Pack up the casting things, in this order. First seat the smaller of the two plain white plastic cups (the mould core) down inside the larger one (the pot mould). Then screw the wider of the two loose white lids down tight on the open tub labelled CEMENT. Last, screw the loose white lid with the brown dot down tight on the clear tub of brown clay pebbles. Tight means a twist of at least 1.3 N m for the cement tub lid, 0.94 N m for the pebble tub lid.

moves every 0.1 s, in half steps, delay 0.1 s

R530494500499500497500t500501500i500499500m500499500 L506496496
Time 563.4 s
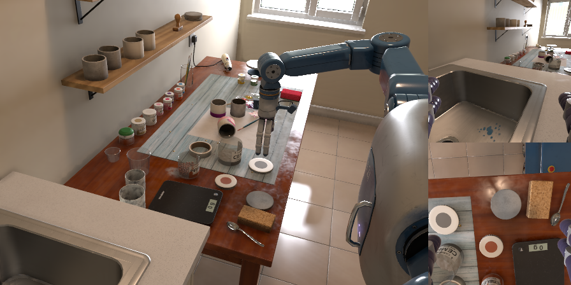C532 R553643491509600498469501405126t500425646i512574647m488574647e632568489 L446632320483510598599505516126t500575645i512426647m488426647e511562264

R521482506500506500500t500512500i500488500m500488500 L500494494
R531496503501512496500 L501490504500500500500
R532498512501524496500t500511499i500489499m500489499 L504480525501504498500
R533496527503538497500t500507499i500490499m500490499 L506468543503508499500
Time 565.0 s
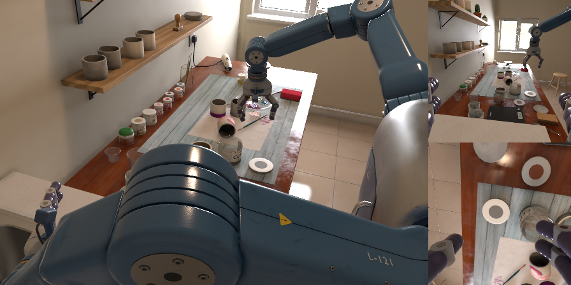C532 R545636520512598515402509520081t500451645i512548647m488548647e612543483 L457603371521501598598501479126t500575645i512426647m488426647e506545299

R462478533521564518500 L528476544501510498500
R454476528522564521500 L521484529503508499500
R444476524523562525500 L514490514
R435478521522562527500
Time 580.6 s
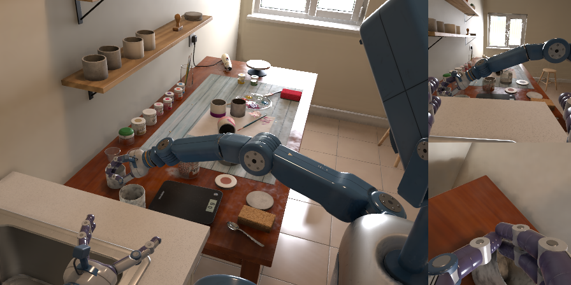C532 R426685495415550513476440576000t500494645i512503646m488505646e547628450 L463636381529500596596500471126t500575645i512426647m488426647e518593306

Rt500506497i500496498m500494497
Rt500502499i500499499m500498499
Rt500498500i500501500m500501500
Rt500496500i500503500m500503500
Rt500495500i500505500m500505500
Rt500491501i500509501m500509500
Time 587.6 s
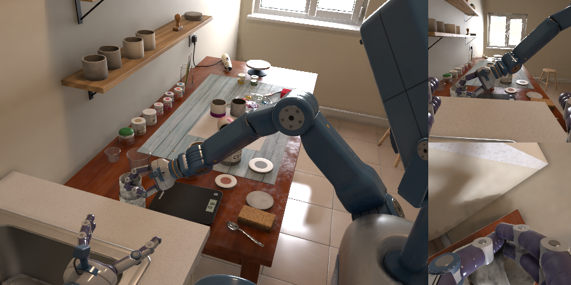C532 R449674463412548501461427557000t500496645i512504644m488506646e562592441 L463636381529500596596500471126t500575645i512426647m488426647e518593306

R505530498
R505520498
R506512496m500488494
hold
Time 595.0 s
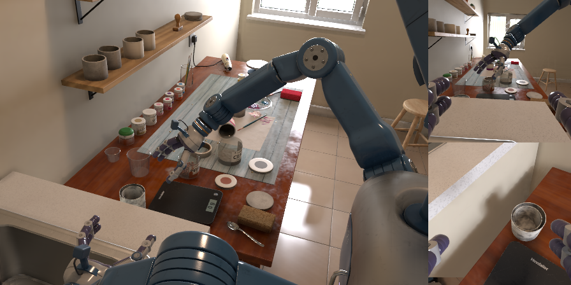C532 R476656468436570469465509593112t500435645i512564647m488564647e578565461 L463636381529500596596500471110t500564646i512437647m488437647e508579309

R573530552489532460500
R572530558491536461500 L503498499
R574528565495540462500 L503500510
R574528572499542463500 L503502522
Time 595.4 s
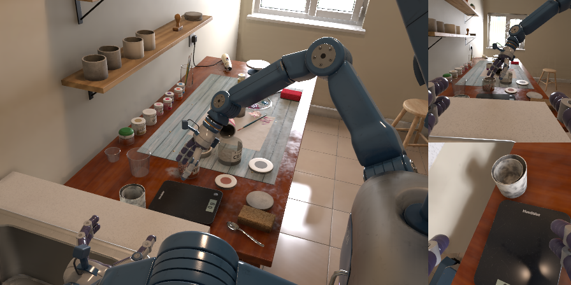C532 R490663479450583475491524597112t500435645i512564647m488564647e585567467 L463636381529500596596500471111t500565645i512436647m488436647e508579309

R573524575503546467500 L502504541497498501500
R573522580507550469500 L504508559497498503500
R570520583511550474500 L508510577497500503500
R567516586515552478500 L512514590
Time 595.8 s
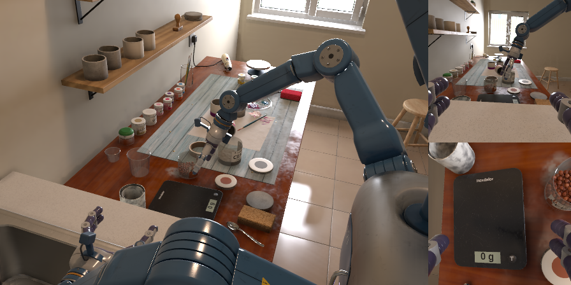C532 R503669495463592491528520594113t500435645i512564647m488564647e592570473 L463638391528502596596501472111t500565645i512436647m488436647e508581316

R564510587517554483500 L517514598
R562506587517554487500 L523514600
R560502586520554492500 L530512598
R556498584523554496500 L536512594500500500500
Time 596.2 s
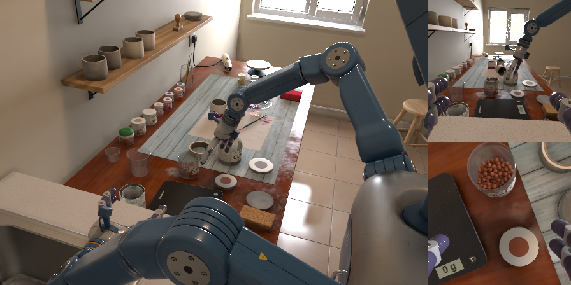C532 R514672514472595513562508578113t500435645i512564647m488564647e598573477 L466641412529503596596501471111t500565645i512436647m488436647e510585331

R551492582525552501500 L541512592502502501500
R548488584526550505500 L544512589503502499500
R548490579524546509500 L544508578503502497500
R548496573520540509500 L539504563
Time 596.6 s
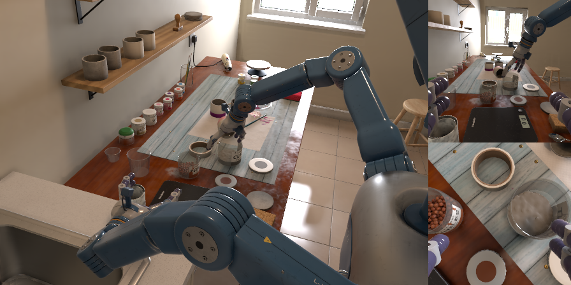C532 R522670532479591536585499552113t500435645i512564647m488564647e603577480 L473644431531502595595501469111t500565645i512436647m488436647e515591344

R546500561516530508500 L533502544503500499500
R542504549512520507500 L524502528503500499500
R534506529508510503500 L515500512
R528506517
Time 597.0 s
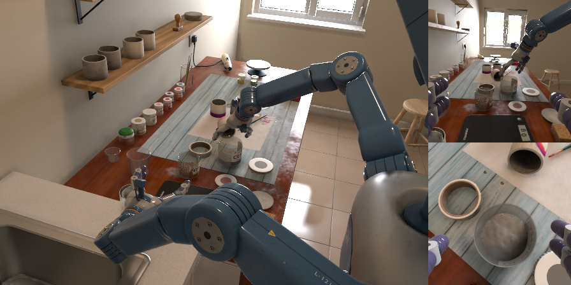C532 R529671545481585549594501535113t500435645i512564647m488564647e608582483 L478646440531500595595500469111t500565645i512436647m488436647e518594350

R521504506 L508496496
hold
hold
hold
R511500493
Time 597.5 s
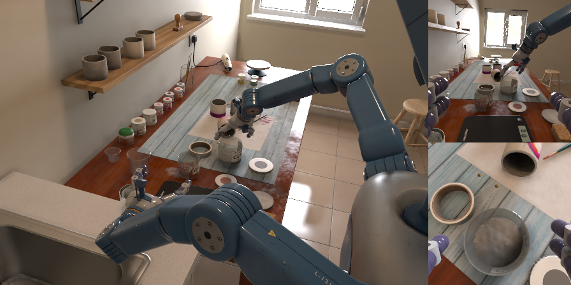C532 R530673546481585550594500535113t500435645i512564647m488564647e609584484 L478646440531500595595500469111t500565645i512436647m488436647e519594351

R510506491
R510514491
R509522493
R508530496
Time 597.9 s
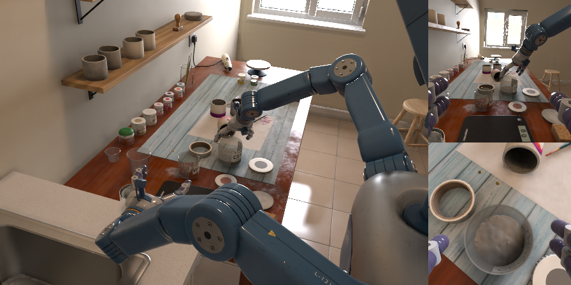C532 R530675545482585550594500535113t500435645i512564647m488564647e608584484 L478646440531500595595500469111t500565645i512436647m488436647e519594351

R507534498
R509534499499498497500
R508526501
R511518500500500500500
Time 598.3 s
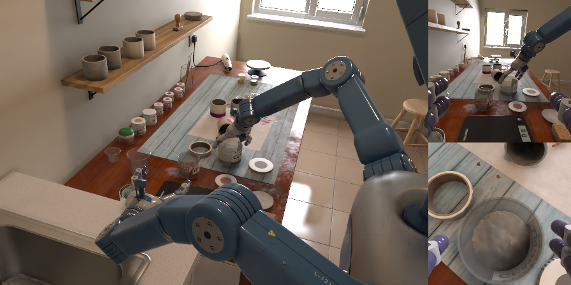C532 R529683546482585549593499535113t500435645i512564647m488564647e603585484 L478646440531500595595500469111t500565645i512436647m488436647e519594351

R511510498
hold
hold
R512498496
hold
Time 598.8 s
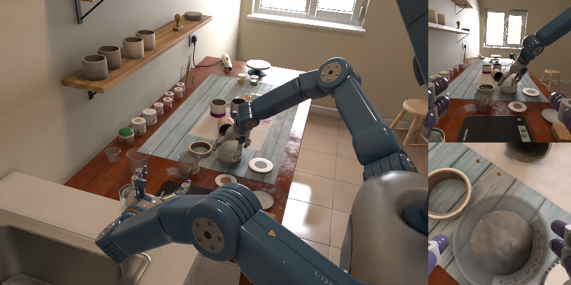C532 R528685546481585549594500535113t500435645i512564647m488564647e600586484 L478646440531500595595500469111t500565645i512436647m488436647e519594351

Rt500507500i500495499m500495499
R516496497t500513500i500489499m500489499
Ri500489500m500489500
R516496497t500508500i500488500m500488500
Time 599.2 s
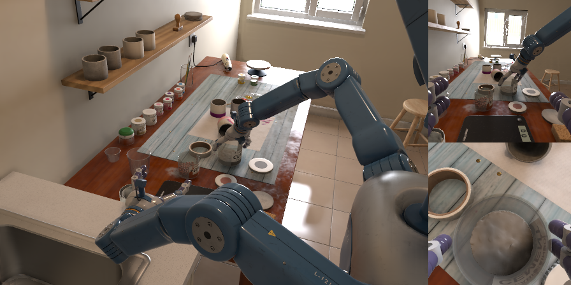C532 R529685546482585549594500535102t500441645i512559646m488559647e600586484 L478646440531500595595500469111t500565645i512436647m488436647e519594351

Rt500504500i500489500m500489500
Rt500499500i500495500m500501500
Rt500499501m500498500
Rt500510501i500492500m500491500
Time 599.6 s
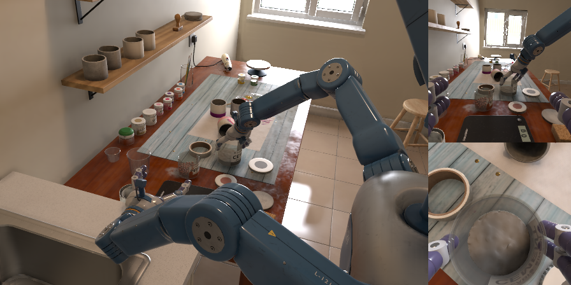C532 R529685547481585549594500535088t500445645i512549646m488551647e601587484 L478646440531500595595500469111t500565645i512436647m488436647e518594351

Rt500521501i500484500m500482500
Rt500524499i500482499m500481499
Rt500526498i500478498m500477498
Rt500528497
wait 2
R512488496
R512478496500498500500
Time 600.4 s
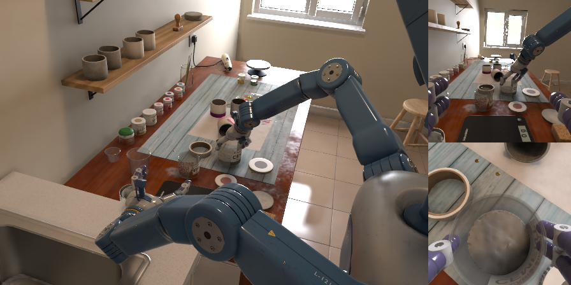C532 R529685547482585549594500535084t500447646i512547647m488549647e601587484 L478646440531500595595500469111t500565645i512436647m488436647e518594351

R513458494500496500500
R512438490500492500500
R512416483500488500500
R509408476501482498500
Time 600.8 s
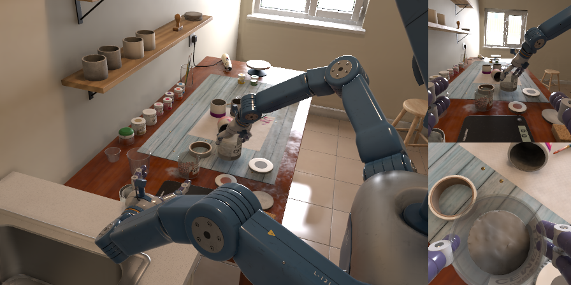C532 R529676546479585548592500540084t500447646i512548647m488549647e606585484 L478646440531500595595500469111t500565645i512436647m488436647e518594351

R504410461501474498500
R496424447498470499500
R486442433498466499500
R478456422498464499500
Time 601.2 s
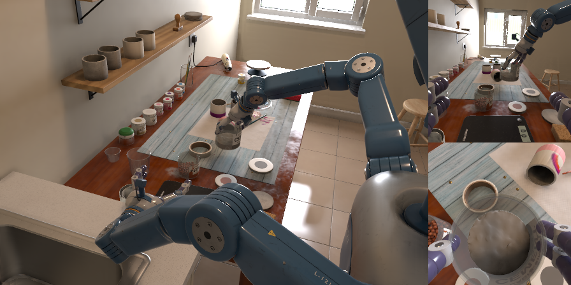C532 R525659538470585544583500556084t500447646i512548647m488549647e618583484 L478646440531500595595500469111t500565645i512436647m488436647e518594351

R472466413498462499500
R471470411498460499500
R469472410500462500500
R469470410500462500500
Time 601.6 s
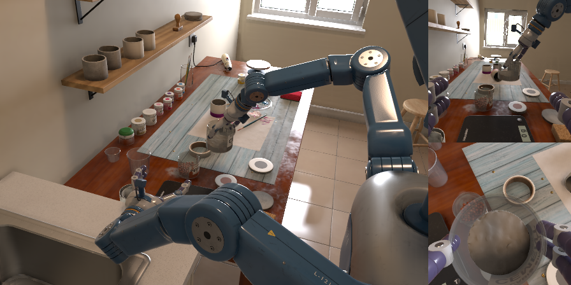C532 R516653520460585534564499577084t500447646i512548647m488549647e619577481 L478646440531500595595500469111t500565645i512436647m488436647e518594351

R468470407498460499500
R467472409498460499500
R467472409497460501500
R465472409497460501500
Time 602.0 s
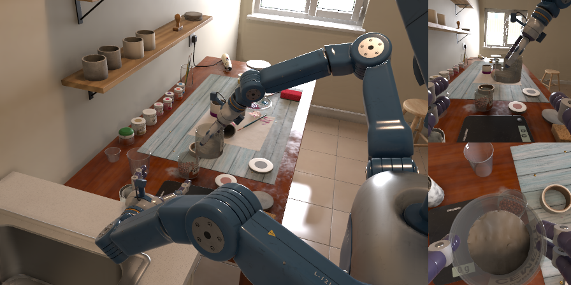C532 R507647502452585522540499591084t500447646i512547647m488549647e614566474 L478646440531500595595500469111t500565645i512436647m488436647e518594351

R465470410497460501500
R465470410497460501500
R464470412499462502500
R460470411499460502500
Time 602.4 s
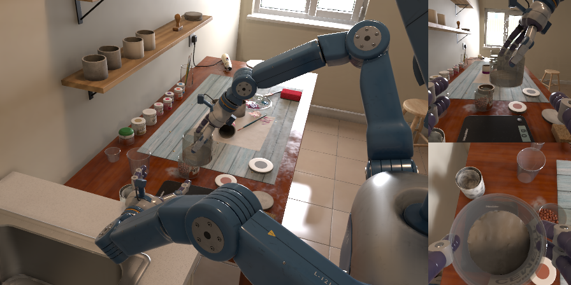C532 R498641483448585507513500599084t500447646i512547647m488549647e605556464 L478646440531500595595500469111t500565645i512436647m488436647e518594351

R460472411499460502500
R459472408499462502500
R463476410499464502500
R466482407497466501500
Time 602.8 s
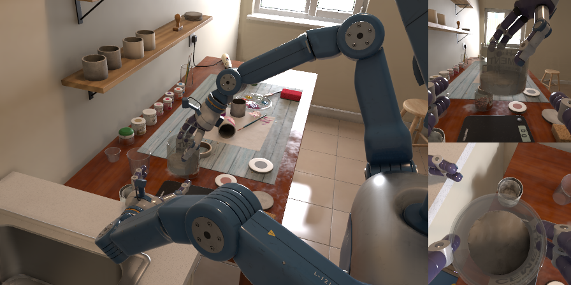C532 R488635465448585494486498599084t500447646i512548647m488549647e594548449 L478646440531500595595500469111t500565645i512436647m488436647e519594351

R469486410497470501500
R472490413497474503500
R476494419497480501500
R479494429497488501500
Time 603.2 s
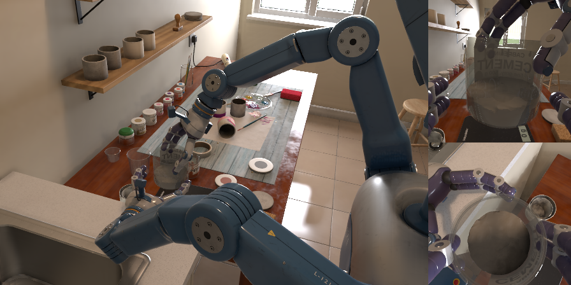C532 R481633446450585483467499594084t500447646i512547647m488549647e585545435 L478646440531500595595500469111t500565645i512436647m488436647e519594351

R483496443497494501500
R489496455
R495498468499498502500t500526498i500478498m500477498
R497498480
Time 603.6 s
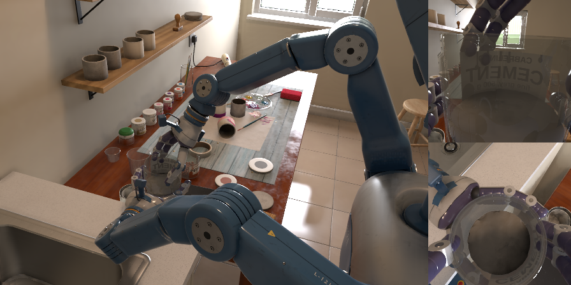C532 R478633435451585481463499593084t500447646i512547647m488549647e580544423 L478646440531500595595500469111t500565645i512436647m488436647e519594351

R500496489
hold
hold
hold
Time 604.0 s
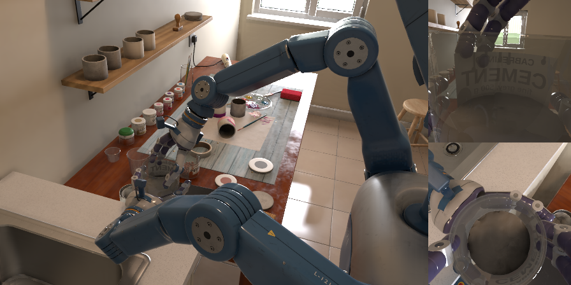C532 R477633434451585481462499593084t500447646i512547647m488549647e579544421 L478646440531500595595500469112t500565645i512436647m488436647e518594351

hold
hold
R506496496
hold
Lt500501500
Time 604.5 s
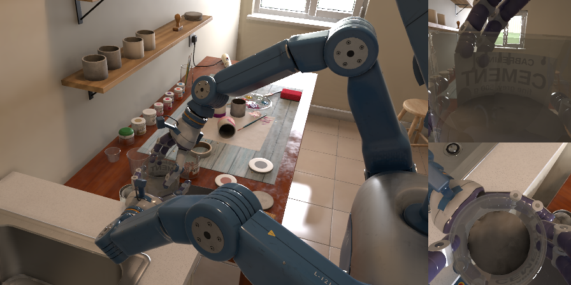C532 R477633434451585481462499593084t500447646i512547647m488549647e579544421 L478646440531500595595500469112t500565645i512436647m488436647e518594351

R505496498
hold
Lt500499501i500504500m500504500
hold
Lt500499500i500504500m500504500
Li500504500m500504500
Li500504500m500504500
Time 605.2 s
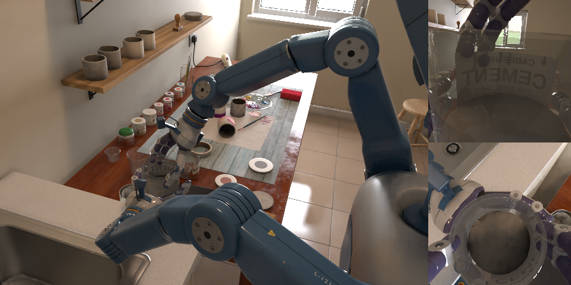C532 R477633433451585481462499593084t500447646i512547647m488549647e579544420 L478646440531500595595500469109t500566646i512440647m488440647e519594351

Li500504500m500504500
Li500504500m500504500
Li500505500m500505500
hold
Li500505500m500505500
Li500505500m500505500
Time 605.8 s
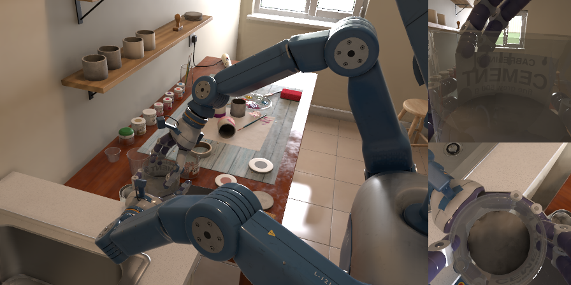C532 R477633433451585481462499593084t500447646i512547647m488549647e579544420 L478646440531500595595500469102t500566645i512447647m488447647e519594351

Li500505500m500505500
Li500505500m500505500
Li500505500m500505500
Li500505500m500505500
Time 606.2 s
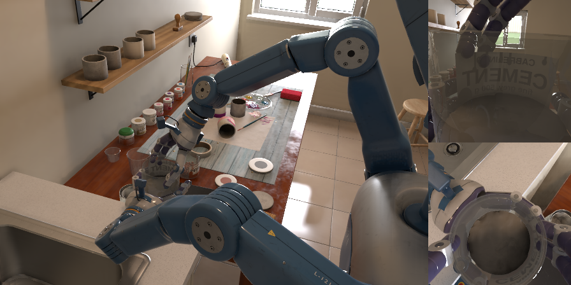C532 R477633433451585481462499593084t500447646i512547647m488549647e579544420 L478646440531500595595500469096t500566645i512452647m488452647e519594351

Li500505500m500505500
Li500505500m500505500
Li500505500m500505500
Li500505500m500505500
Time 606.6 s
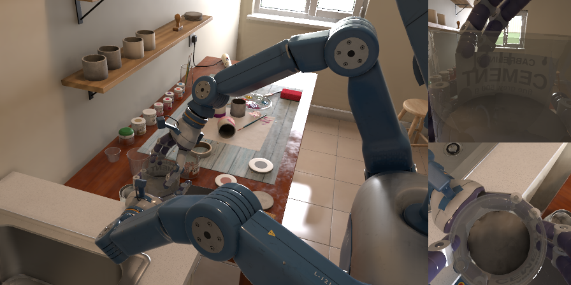C532 R477633433451585481462499593084t500447646i512547647m488549647e579544420 L478646440531500595595500469091t500566645i512458647m488458647e519594351

Li500505500m500505500
Li500505500m500505500
Li500505500m500505500
Li500505500m500505500
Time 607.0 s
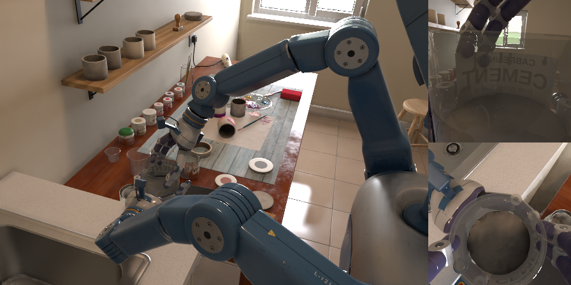C532 R477633433451585481462499593084t500447646i512547647m488549647e579544420 L478646440531500595595500469085t500566645i512463647m488463647e519594351

Li500505500m500499500
Lt500480501i500506499m500506499
Lt500469500i500513497m500514497
Lt500463498i500519495m500521495
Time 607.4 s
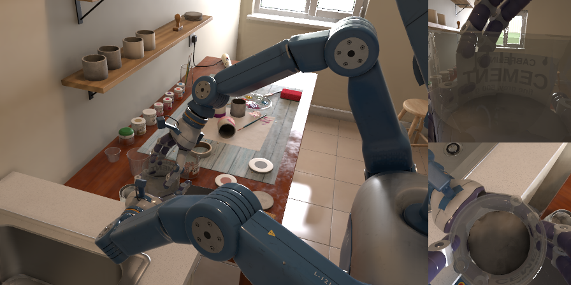C532 R477633433451585481463499593084t500447646i512547647m488549647e579544420 L478646440531500595595500469081t500563645i512466647m488465647e519594351

Lt500469497i500521495m500521495
Lt500472498m500522496
Li500521496
hold
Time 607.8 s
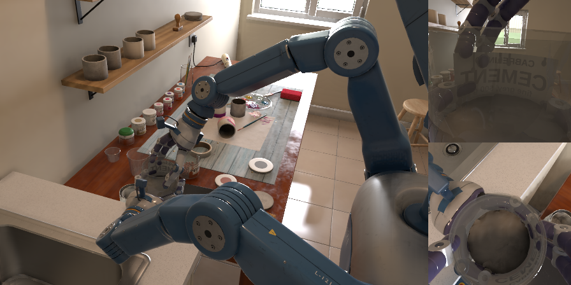C532 R477633433451585481463499593084t500447646i512548647m488549647e579544420 L478646440530500595595501470065t500549644i512467646m488466646e519593351

hold
hold
Rt500515500i500488500m500487500
Rt500501500i500499500m500499500
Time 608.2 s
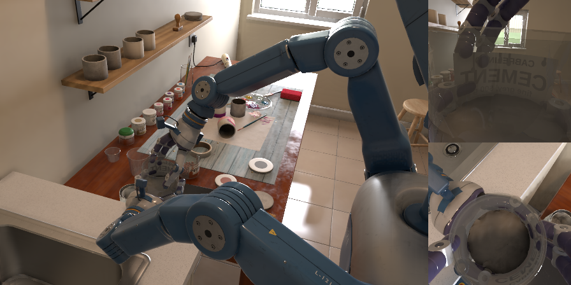C532 R477633433451585481463499593084t500447646i512548647m488549647e579544420 L478646440530500595595501470066t500549644i512467646m488466646e519593351

Rt500498500i500502500m500502500
Rt500496500i500504500m500504500
R505498498t500492500i500509500m500509500
Rt500490500i500513500m500511500
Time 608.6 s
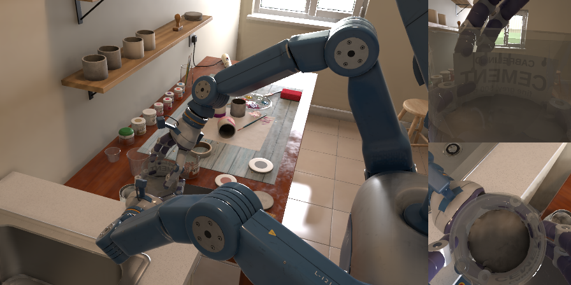C532 R477633433451585481463499593089t500445646i512550647m488551647e579544420 L478646440531500595595500469066t500549644i512467646m488466646e519594351

Rt500494500i500509500m500508500
Rt500498500
Rt500501500
hold
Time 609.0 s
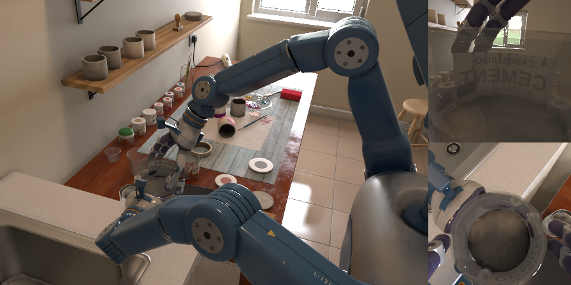C532 R477633433451585481463499593107t500437646i512561647m488561647e579544420 L478646440531500595595500469066t500549644i512467646m488466646e518594351

hold
hold
hold
hold
